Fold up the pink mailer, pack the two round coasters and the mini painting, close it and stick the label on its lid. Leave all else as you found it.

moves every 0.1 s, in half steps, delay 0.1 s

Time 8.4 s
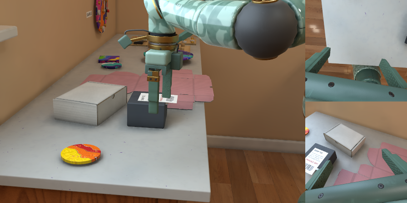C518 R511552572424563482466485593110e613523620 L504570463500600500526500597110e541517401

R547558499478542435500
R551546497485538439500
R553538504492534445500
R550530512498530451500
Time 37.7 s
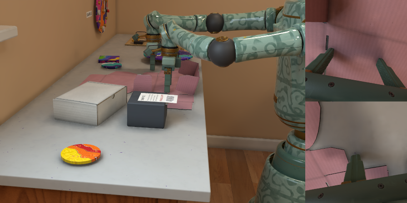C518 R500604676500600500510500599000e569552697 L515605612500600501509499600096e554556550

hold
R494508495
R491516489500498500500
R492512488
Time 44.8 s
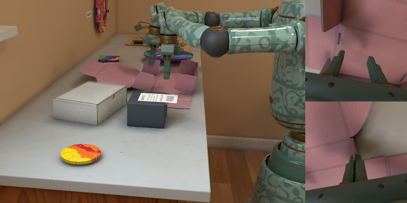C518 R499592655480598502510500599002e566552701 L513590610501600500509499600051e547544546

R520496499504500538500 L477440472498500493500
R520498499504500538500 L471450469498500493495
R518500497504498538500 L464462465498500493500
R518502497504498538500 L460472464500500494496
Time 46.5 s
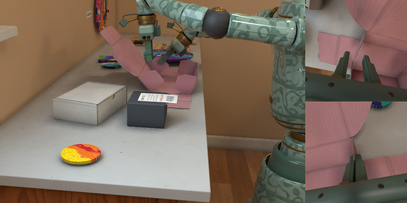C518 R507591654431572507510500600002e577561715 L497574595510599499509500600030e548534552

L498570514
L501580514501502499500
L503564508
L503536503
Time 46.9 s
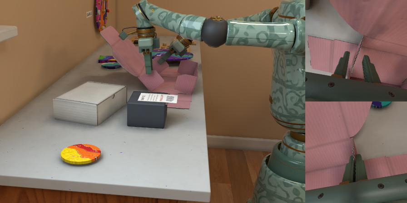C518 R507591654431572507510500600002e577561715 L497590598511599499511500599030e547543553

L501512499
hold
L500500500500500500470
hold
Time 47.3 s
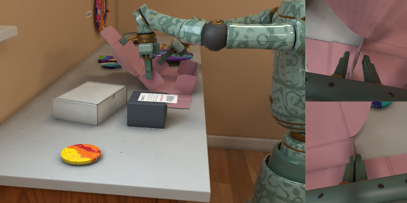C518 R507591654431572507510500600002e577561715 L497591597511599499511500599024e547544553

hold
hold
hold
hold
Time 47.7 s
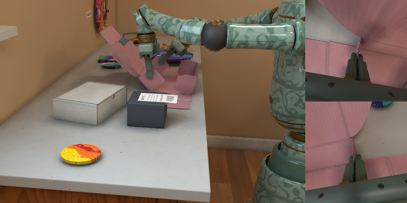C518 R507591654431572505509501600002e577561715 L497591598511599500511499599002e547544553

R500500500500500500500
hold
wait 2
R500498500500500500500
hold
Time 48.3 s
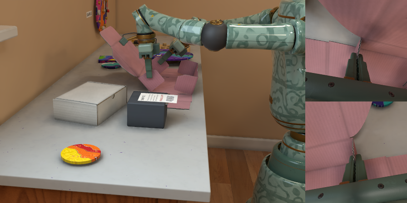C518 R507591653431572504508502600002e577561716 L497591598512599500511499599002e547544553

L500498497
R501498501
R501500501501502501528
R501500501
R501500501500500500500
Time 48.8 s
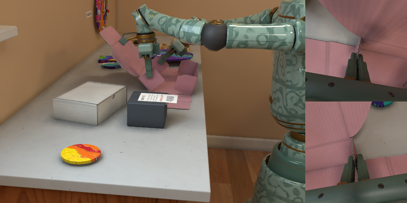C518 R507591654431572505509502600030e577561715 L497591597512599500510499599002e547544553

R501498499
R503500500501500499500 L501500499499500504500
R514504502504502496500 L507500498500500516500
R524510506504502493500 L513502498500502527500
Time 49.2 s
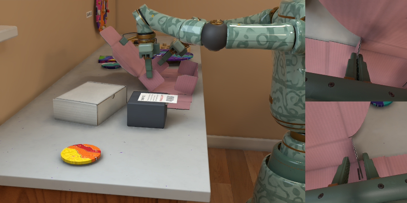C518 R508591654432573506509501600030e577561716 L498591597507600499510500599002e547544550

R531510504501502493500 L517502496502502531500
R533510502499502492503 L518502497502502531500
R533510502498502490500 L517504499502500531500
R531508501498500490500 L517504499502500531500
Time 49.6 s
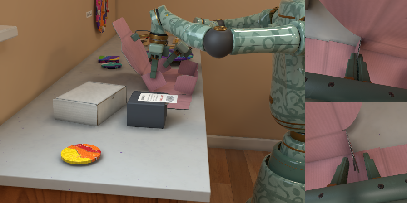C518 R515594655437578506510500599033e578561717 L501591597481598502510500599002e549547536

R530510502499500492500 L517506499502502528500
R528510501501500493500 L515506498502502528500
R530512500500500494500 L515508498500500530500
R528512498 L515508498500500530500
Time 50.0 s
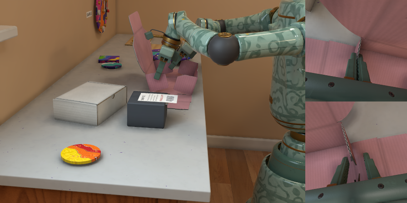C518 R522596655441581506510500599033e580561719 L505592597460591505510499599002e551550527

R527514500500502497500 L515510498500502530500
R524512500501502496500 L514510499500502527500
R517506499 L508506499500500516500
L503504500
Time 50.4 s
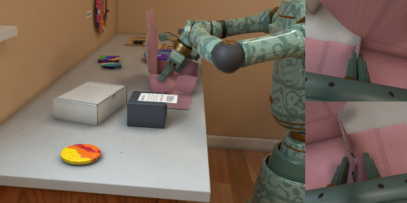C518 R526598654443582506511500599033e580562719 L507593596446584507511499599002e553554522

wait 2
R500500500
hold
R501508496
R504520490499500499500
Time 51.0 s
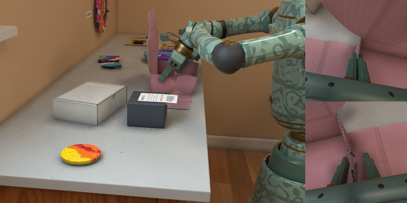C518 R526600654443582506511500599033e580562719 L507593596446584506510499599002e553554522

R504524490
R501520496
R497516497
R490516499
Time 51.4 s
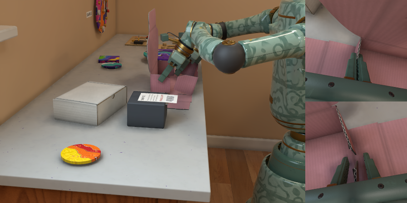C518 R526602653444583506511501599033e580564718 L507593596446584506510499599002e553554522

R486514501
R483514501502500504497
R487512499502500504500
R494510495502502504497
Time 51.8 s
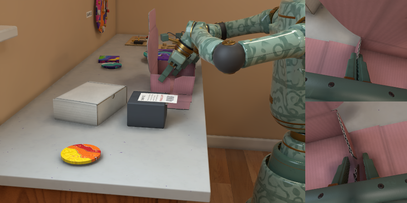C518 R523602653444583505510501599030e580564718 L507593596446584506510499599002e553554522

R499510492
R500510494502500504497
R501510499
R500510500502500504497
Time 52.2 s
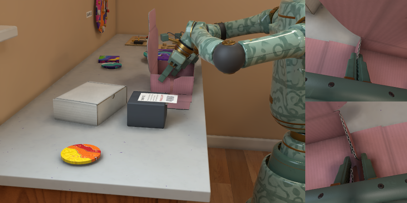C518 R523602652444583505511501599021e579564717 L507593596446584506510499599002e553554522

hold
R503510500502502504497
hold
R501510499502500504497
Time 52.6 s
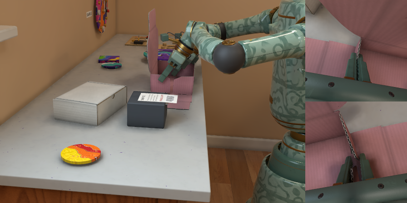C518 R523602652444583505511501599015e579564717 L507593596446584506510499599002e553554522

hold
R500510500502500504497
hold
R501510501502502504497
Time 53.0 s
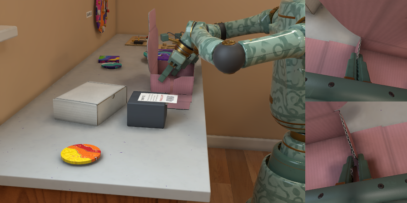C518 R522602652444583505510501599012e579564717 L507593596446584506511499599002e553554522

hold
R501510499502500504497
hold
R501510501502500504500
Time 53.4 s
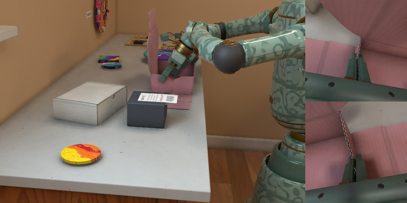C518 R522602652444583506511501599003e579564717 L507593596446584507511499599002e553554522

hold
hold
L500500500500500500500
hold
hold
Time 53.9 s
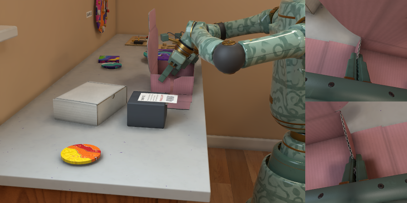C518 R522602652444583506511500599003e579564716 L507593596446584507511499599002e553554522

hold
R501506501500498503500 L499500501500500500524
R500500500500498500500 L503494500499500499523
L518466495
L535438485499500501492
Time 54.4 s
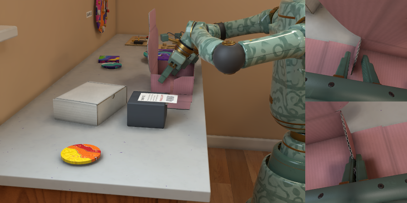C518 R522602652445583506511500599003e579564717 L508592596446584507511499599025e553552522

L532434467501500501500
L515448449506502500490
L493472430508504499500
R500500503 L481492416511504499495
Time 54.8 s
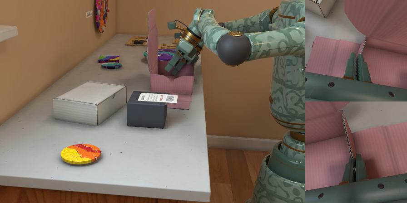C518 R523602652445583505510501599003e579564717 L512580588446583509512497599004e558547510

R503500521 L478518416514504493500
R504500541 L483540423516506488500
R505500552 L489562434519508482500
R505500552 L494572444519506482500
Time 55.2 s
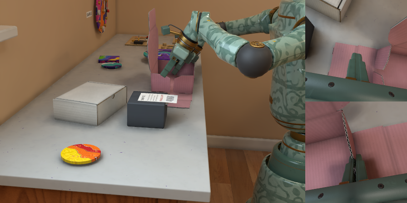C518 R523602659444583505510500599003e583564722 L507587569454586523516483597000e570553496

R506500551 L496548465512504489500
R506500548 L501516487
R503500532
hold
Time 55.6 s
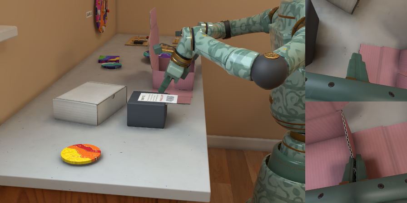C518 R524602668444583505510501599003e590563729 L507593565458586528517477596000e574556492

R500502500
hold
R501502501500502500500
R501502501494502500500 L500500503501500499500
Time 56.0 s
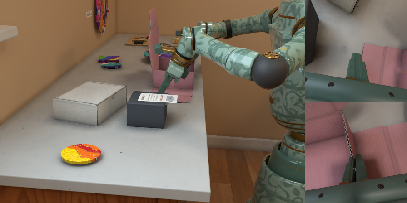C518 R524602668444583505510501599003e590563729 L507593565458587528517477596000e574556493

R501500501489500501500 L502506504
R500500503489500501500 L503528505
R500500503489500501500 L503548508
R500500500492500501500 L502548507
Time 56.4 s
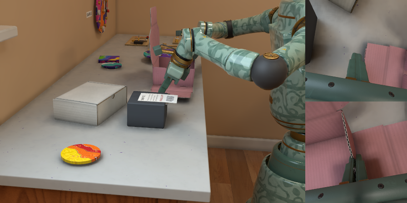C518 R524602669444583500511507599003e593563731 L507598566459587529516476596000e574558493

L502534510
L505516528
L506500545
R500502500503500500500 L504468541
